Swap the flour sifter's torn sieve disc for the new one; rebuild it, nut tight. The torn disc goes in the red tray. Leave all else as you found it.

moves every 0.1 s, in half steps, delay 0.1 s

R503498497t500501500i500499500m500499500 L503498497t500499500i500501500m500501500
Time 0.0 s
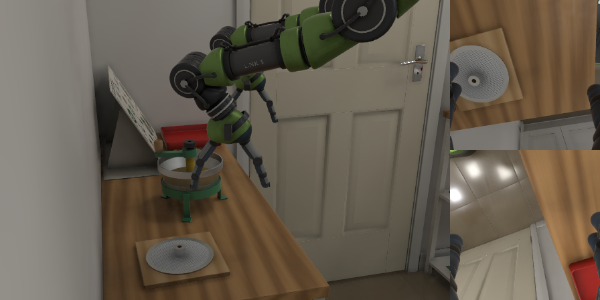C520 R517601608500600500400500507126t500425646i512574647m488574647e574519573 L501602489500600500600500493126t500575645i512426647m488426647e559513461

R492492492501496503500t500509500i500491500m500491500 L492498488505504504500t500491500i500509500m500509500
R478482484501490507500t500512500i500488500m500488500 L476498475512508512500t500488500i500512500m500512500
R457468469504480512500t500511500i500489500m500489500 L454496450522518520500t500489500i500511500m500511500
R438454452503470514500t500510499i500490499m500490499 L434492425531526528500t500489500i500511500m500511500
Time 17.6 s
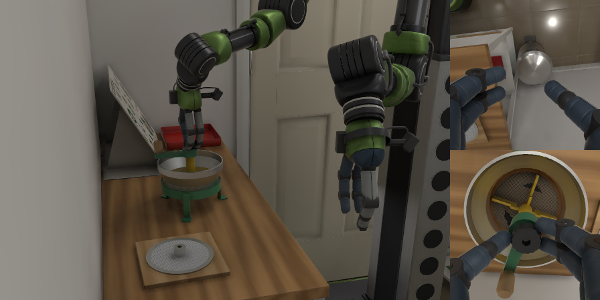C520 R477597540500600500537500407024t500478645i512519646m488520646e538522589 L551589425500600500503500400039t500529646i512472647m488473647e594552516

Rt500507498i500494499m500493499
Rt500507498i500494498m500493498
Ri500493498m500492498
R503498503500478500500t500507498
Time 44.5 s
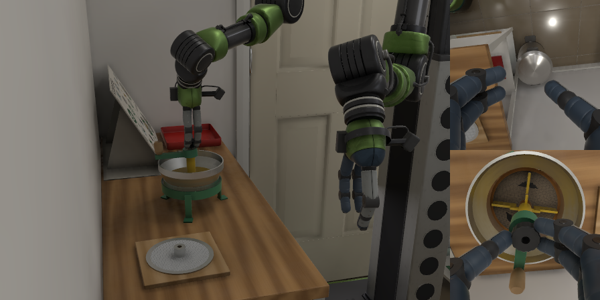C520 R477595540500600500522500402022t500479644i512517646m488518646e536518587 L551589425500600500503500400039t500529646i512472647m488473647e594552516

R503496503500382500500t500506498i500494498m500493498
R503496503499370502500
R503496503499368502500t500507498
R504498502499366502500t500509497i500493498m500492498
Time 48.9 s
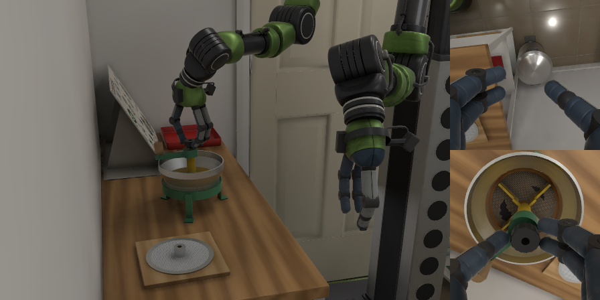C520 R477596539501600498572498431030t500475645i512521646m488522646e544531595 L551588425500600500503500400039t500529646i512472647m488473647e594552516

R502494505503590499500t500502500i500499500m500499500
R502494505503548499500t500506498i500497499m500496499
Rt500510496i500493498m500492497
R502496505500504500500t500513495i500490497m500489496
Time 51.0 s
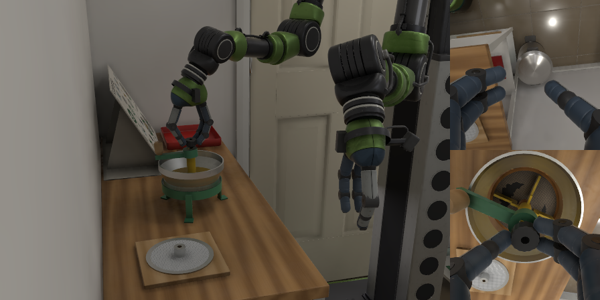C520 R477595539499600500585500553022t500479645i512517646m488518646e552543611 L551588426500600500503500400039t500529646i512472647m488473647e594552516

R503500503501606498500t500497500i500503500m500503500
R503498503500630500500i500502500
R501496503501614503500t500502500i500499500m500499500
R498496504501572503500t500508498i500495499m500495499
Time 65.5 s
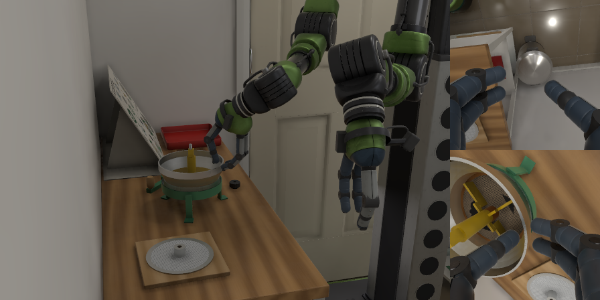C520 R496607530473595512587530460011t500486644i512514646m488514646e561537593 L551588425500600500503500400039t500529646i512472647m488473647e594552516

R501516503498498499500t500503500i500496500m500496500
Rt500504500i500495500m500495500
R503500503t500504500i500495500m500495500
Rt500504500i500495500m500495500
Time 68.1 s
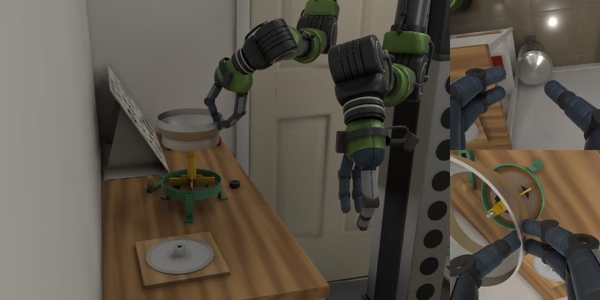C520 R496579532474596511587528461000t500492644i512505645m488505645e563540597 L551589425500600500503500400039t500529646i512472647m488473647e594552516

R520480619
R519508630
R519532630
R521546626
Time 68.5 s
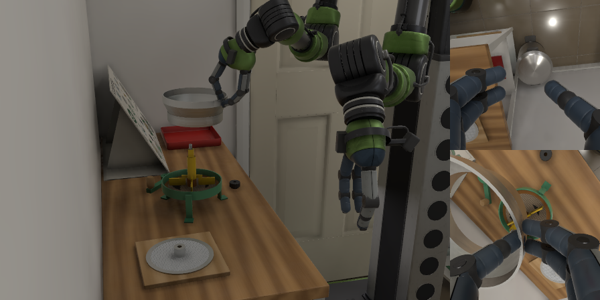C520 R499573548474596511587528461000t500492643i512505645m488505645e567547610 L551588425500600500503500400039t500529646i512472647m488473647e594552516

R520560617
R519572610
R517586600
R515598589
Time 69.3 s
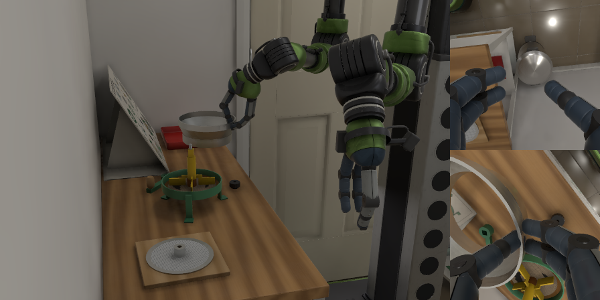C520 R505600581474596511587528461000t500492643i512505645m488505645e582555641 L551588426500600500503500400039t500529646i512472647m488473647e594552515

R505604515499502502500
R503582508
R501554503
R501536503500500500500t500529481i500478486m500478487
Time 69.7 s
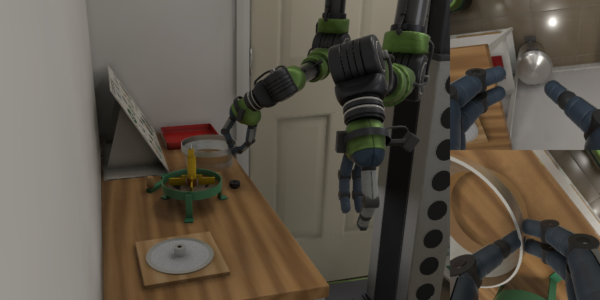C520 R505619585474596511587529460000t500492643i512505645m488505645e583555642 L551588425500600500503500400039t500529646i512472647m488473647e594552515

R502520501t500511495i500492496m500492496
R503510503500498500500t500499500i500501500m500501500
Rt500498500i500502500m500502500
Rt500497500i500503500m500503500
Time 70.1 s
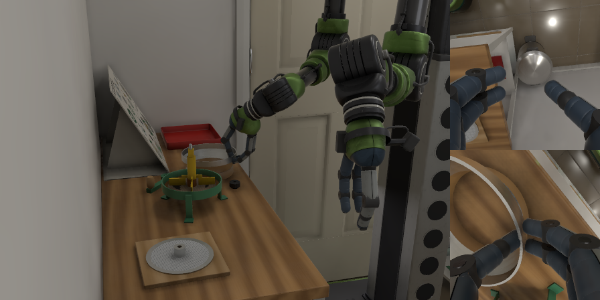C520 R505624584474596511587528460000t500490644i512506645m488506645e582555641 L551588425500600500503500400039t500529646i512472647m488473647e594552515

Rt500497500i500503500m500503500
Rt500493500i500508500m500508500
R502500501t500494501i500507501m500507501
Rt500497501i500506501m500506501
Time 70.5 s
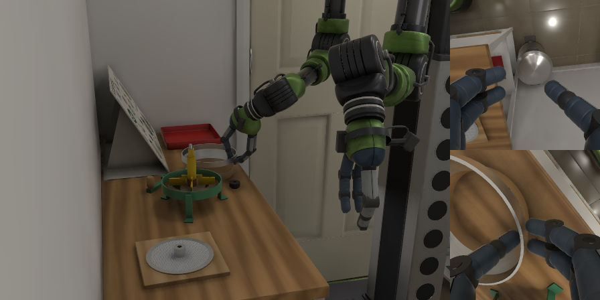C520 R505624585474596511587528461007t500486644i512510645m488510646e582555641 L551588425500600500503500400039t500529646i512472647m488473647e594552515

R502490501
R501474503
R500448500498502499500t500499500i500502500m500502500
R496418494497508497500
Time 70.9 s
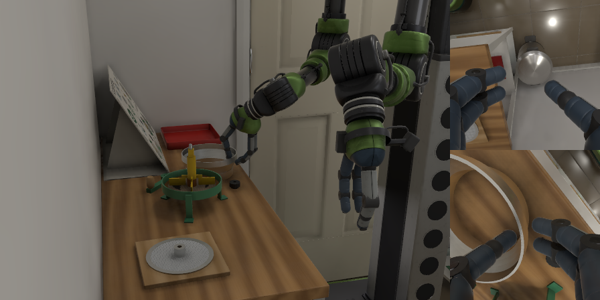C520 R505623584474596511587528461015t500483645i512516646m488515646e582555642 L551589425500600500503500400039t500529646i512472647m488473647e594552515

R487396479494512493500t500497500i500503500m500503500
R472388458493518491500
R460394435492520488500t500497500i500503500m500504500
R448406417491524485500
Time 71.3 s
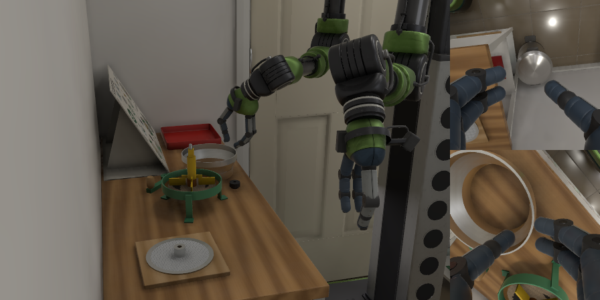C520 R504608581477597510586525455020t500481645i512518646m488518646e580555639 L551588426500600500503500400039t500529646i512472647m488473647e594552515

R442420406491524485500t500497500i500503500m500503500
R439430398491524485500m500502500
R436440395491524485500t500496500i500504500m500503500
R435446392491524485500
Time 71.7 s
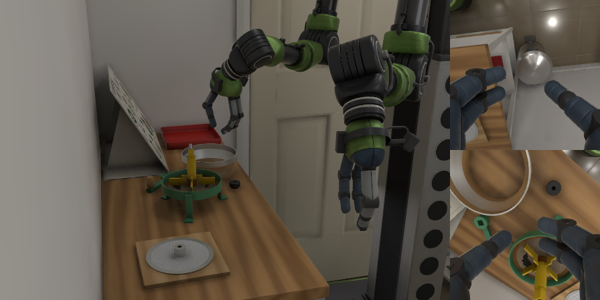C520 R494594566486599507580515442026t500478645i512521646m488521646e567551621 L551589425500600500503500400039t500529646i512472647m488473647e594552515

R435458392491524485500t500497500i500504500m500504500
R436472395490524487500t500498500
R446492412489522489500t500498500
R462512441492518492500
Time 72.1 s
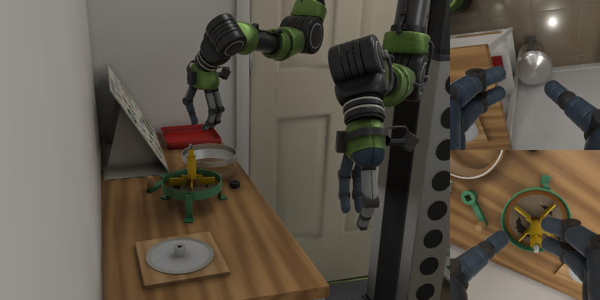C520 R482587547496600503572505431033t500474645i512525646m488525646e551538602 L551588425500600500503500400039t500529646i512472647m488473647e594552516

R480520470493512495500
R493516491
R500506500
hold
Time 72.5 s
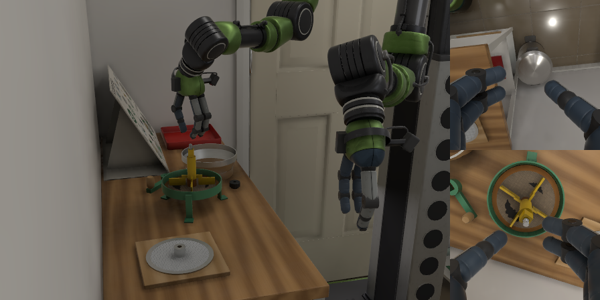C520 R477589539500600500566500425035t500473645i512526646m488526646e543529594 L551589425500600500503500400039t500529646i512472647m488473647e594552516

hold
hold
hold
hold
hold
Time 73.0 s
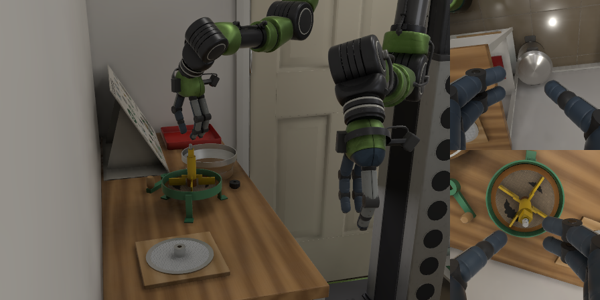C520 R477589539500600500566500425036t500473645i512526646m488526646e543529594 L551589425500600500503500400039t500529646i512472647m488473647e594552516

R503500503
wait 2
R502510501
R502524501500498500500
R501546503
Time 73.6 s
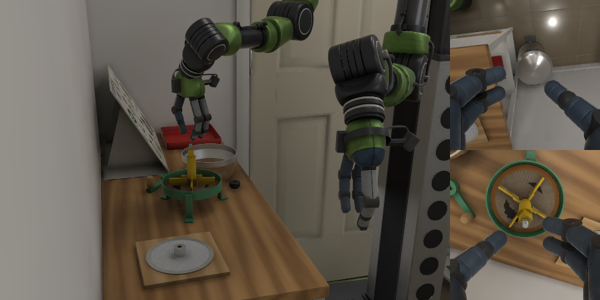C520 R477590539500600500566500425036t500473645i512526646m488526647e543529594 L551588425500600500503500400039t500529646i512472647m488473647e594552516

R503558503501498498500
R503558503t500504499i500497499m500497499
R503546503t500503500i500497500m500497500
R501538503i500498500m500498500
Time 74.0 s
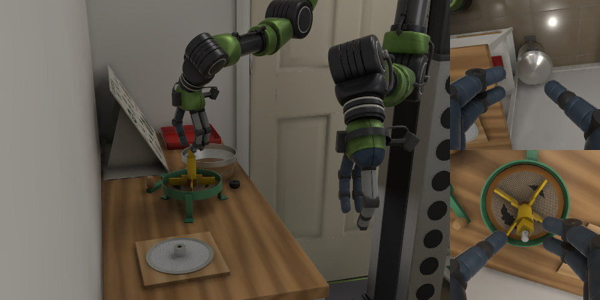C520 R477599539501600500567500426035t500473645i512525646m488525646e542528593 L551588425500600500503500400039t500529646i512472647m488473647e594552516

R503532503t500506498i500495499m500495499
R503530503t500504500i500496500m500496500
R503526503
R501516503t500502501i500497501m500497501
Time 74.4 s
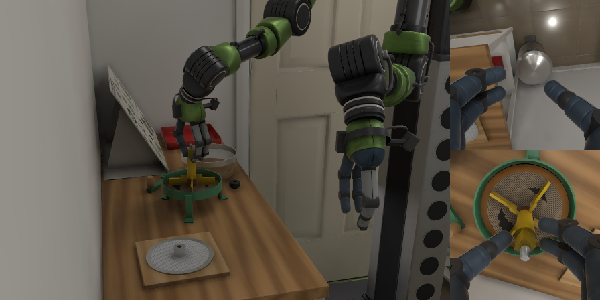C520 R477605539501600500567500426025t500479644i512521646m488521646e541526591 L551588425500600500503500400039t500529646i512472647m488473647e594552516

R501508503t500503501i500496501m500496501
R501500503499498502500t500504500i500496500m500496500
Rt500504500i500495500m500495500
Rt500499500i500495500m500495500
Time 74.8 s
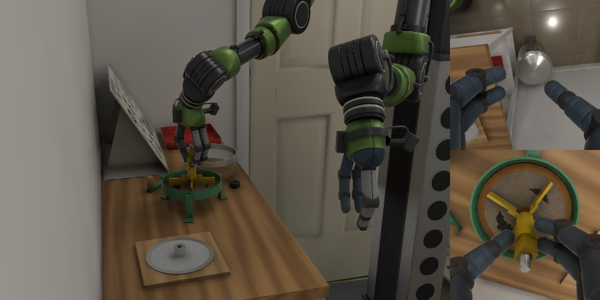C520 R477608539500600500567500426018t500482645i512517647m488517647e541525590 L551588425500600500503500400039t500529646i512472647m488473647e594552516

Rt500499500i500495500m500495500
Ri500495500m500500499
Rt500507498i500497499m500497499
Rt500514495i500494497m500493497
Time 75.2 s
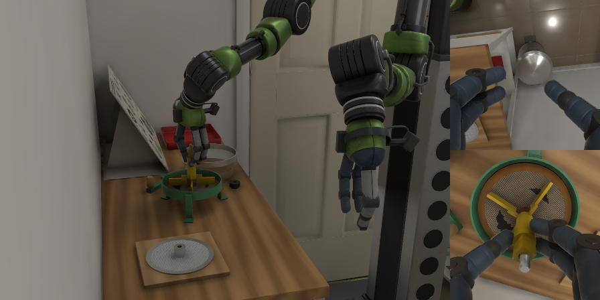C520 R477608539500600500568500426015t500480646i512513647m488514647e541526591 L551588425500600500503500400039t500529646i512472647m488473647e594552516

Rt500516494i500492496m500490496
R503490503t500511496i500494497m500491497
R504476502i500493497
R504454502
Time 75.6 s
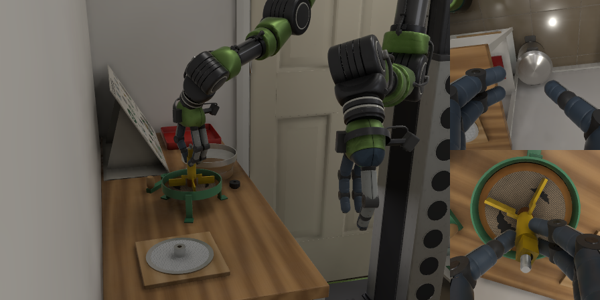C520 R477607539500600500567500426011t500484645i512512646m488513646e541526591 L551588425500600500503500400039t500529646i512472647m488473647e594552516

R504430502i500492497m500491497
R503412503t500512496
R503404503t500513495i500491496m500490496
R501400503t500515494i500489496m500488495
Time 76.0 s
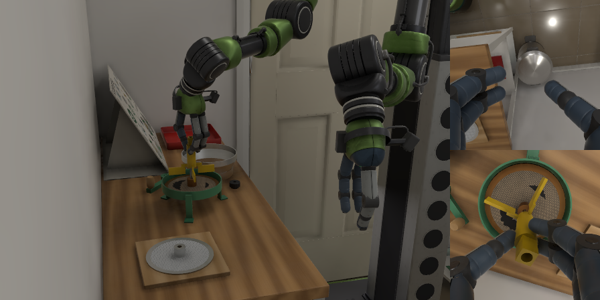C520 R477598539500600500567500426011t500484645i512512646m488513646e543529593 L551588425500600500503500400039t500529646i512472647m488473647e594552516

R501400503
R504394500503488499500t500514494
R509390495503468499500i500489495
R520398484501446498500
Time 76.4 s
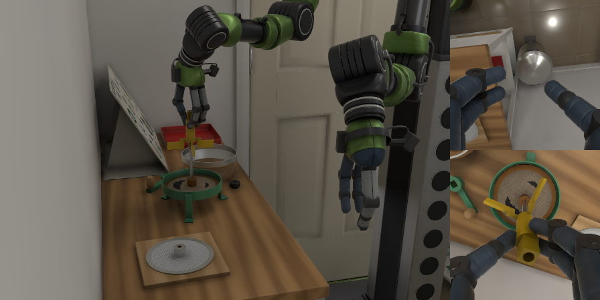C520 R477581539500600500568500427010t500485645i512512646m488513646e544530594 L551588425500600500503500400039t500529646i512472647m488473647e594552516

R533422473500432500500
R548458457500426500500
R560496445500424500500
R568530437500426500500
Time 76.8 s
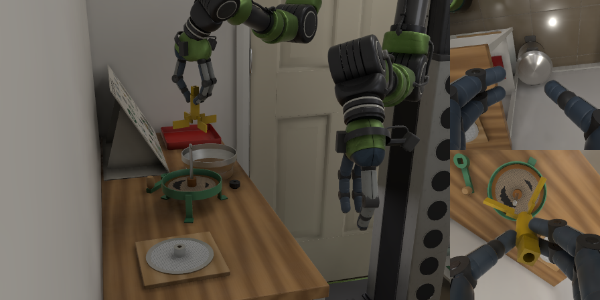C520 R482567534500600500589500455010t500485644i512512646m488513646e547532594 L551588425500600500503500400039t500529646i512472647m488473647e594552516

R572556431498430499500
R574574431498434499500
R572586432498438499500
R569594438497438501500
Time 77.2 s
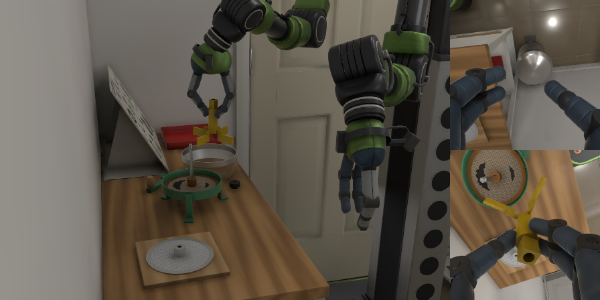C520 R493574523501600501600499496010t500485644i512512646m488513646e554535594 L551589425500600500503500400039t500529646i512472647m488473647e594552516

R563600442497436501500
R556606450497436501500
R548614457498438499500
R540620467498442499500
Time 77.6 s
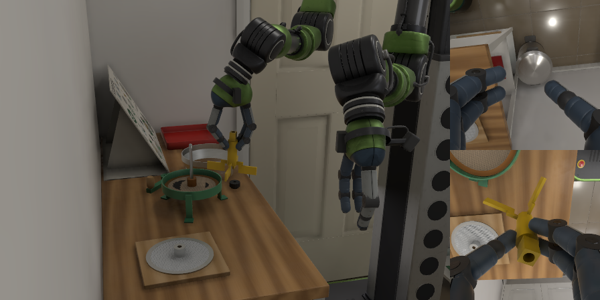C520 R503591512500600501595500533010t500485644i512512646m488513646e559537594 L551588425500600500503500400039t500529646i512472647m488473647e594552516

R529622477498444499500
R518612488496454498500
R510594498496470498500
R504568502
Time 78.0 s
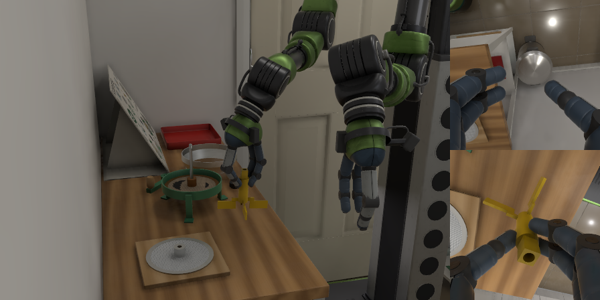C520 R509611507500600502579499562010t500485644i512512646m488513646e559536593 L551588425500600500503500400039t500529646i512472647m488473647e594552516

R501548503497494501500
R501528503t500507498i500494498m500493498
R501514503t500499500i500499500m500499500
R501506503t500498500i500501500m500501500
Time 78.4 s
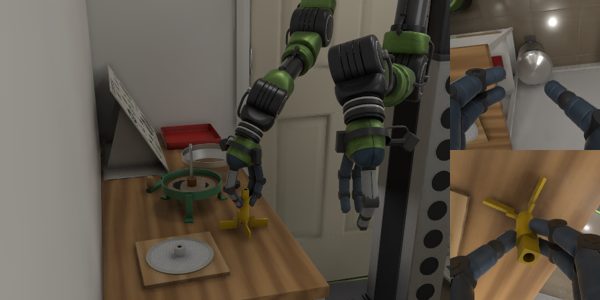C520 R509621506500600501574500567010t500485644i512512646m488513646e558534590 L551588425500600500503500400039t500529646i512472647m488473647e594552516

Rt500498500i500503500m500503500
Rt500497500i500504500m500504500
Rt500495500i500507500m500508500
Rt500495500i500507500
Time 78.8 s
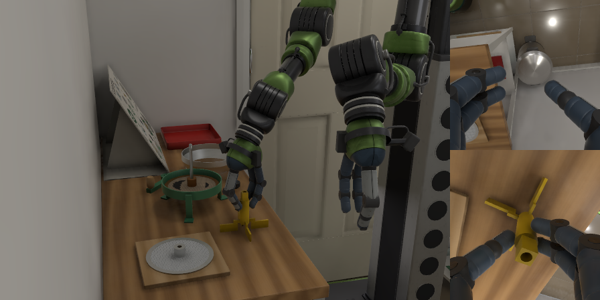C520 R509622506500600500574500567016t500482645i512515646m488515647e557533590 L551588425500600500503500400039t500529646i512472647m488473647e594552516

Rt500497500i500505500
R503494503m500502500 L500498504
R503482503 L489498511500502500500
R503464503 L474500521500504500500
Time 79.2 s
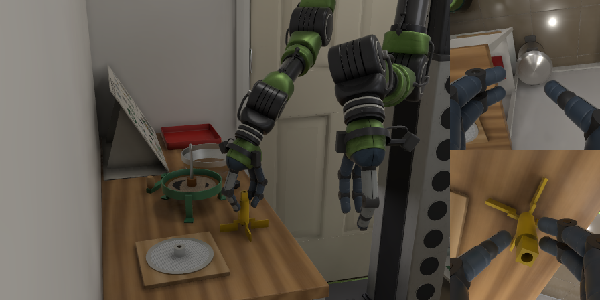C520 R509622506500600500574500567027t500477645i512521646m488522647e558533590 L551588425500600500503500400039t500529646i512472647m488473647e594552516

R500434504500504500500 L448510537500508500500
R495408507500512500500t500499500i500501500m500501500 L424520551500514500500
R480394522500526500500 L406532563500530500500
R463396541500542500500t500498500i500502500m500502500 L398538568500544500500
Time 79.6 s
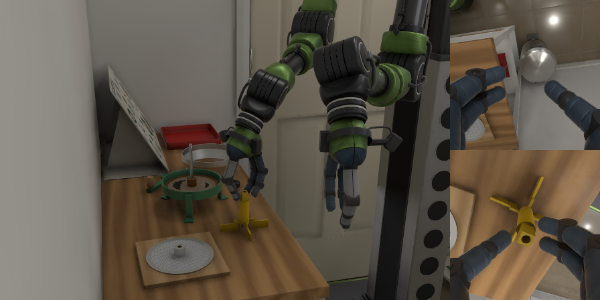C520 R509614506500600500576500565027t500477645i512522646m488522647e559537594 L544590430500600500499500400039t500529646i512472647m488473647e593552517

R445408559501558498500 L394542571500550500500
R434420570501568498500t500498500i500502500m500502500 L392542572499550502500
R424432579503572499500 L392542572499546502500
R420440583502572501500t500498500i500502500m500502500 L392544572501544503500
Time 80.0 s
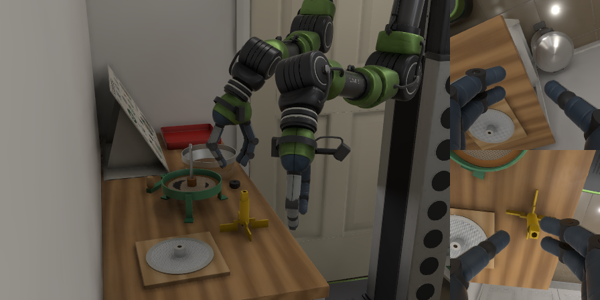C520 R501597514500600499591500541031t500475645i512524647m488524647e559539598 L526597442501600500473500404039t500529646i512472647m488473647e591553520

R416448586502574501500 L393544570499540502500
R418456587502574501500t500498500i500502500m500502500 L393544570499538502500
R423470580502572501500 L392544572499538502500
R433486572502566501500t500498500i500502500 L392544572502538501500
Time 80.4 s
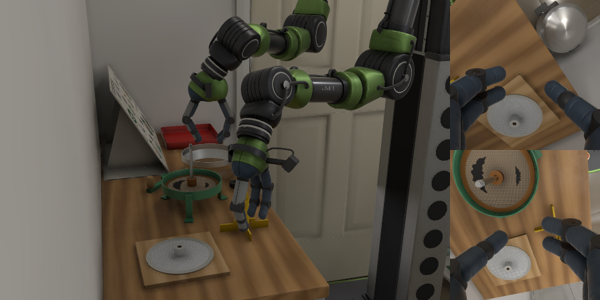C520 R488588528500600500600500499035t500473645i512525647m488526647e554539600 L507605454501600499450500413039t500529646i512472647m488473647e586552521

R450508553502552501500i500501500m500501500 L393544570502538501500
R468522534502538501500 L395544569501538503500
R486522518502522501500 L398542568499536502500
L406540563499534502500
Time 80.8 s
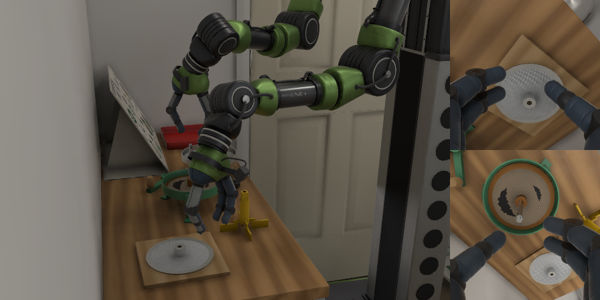C520 R478588538500600500594500467038t500472645i512527647m488527647e549536600 L489613466501600500432501427039t500529646i512472647m488473647e577549520

L424530551499526502500
L447522538501518503500
L471510523501510503500
hold
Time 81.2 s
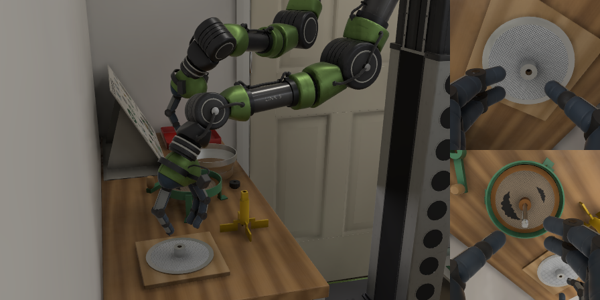C520 R477590539500600501593500463038t500472645i512527647m488527647e548536600 L475619475500600500421500439039t500529646i512472647m488473647e567545519

L498498506500502500500
L501498503
hold
hold
R501512503 L503502497
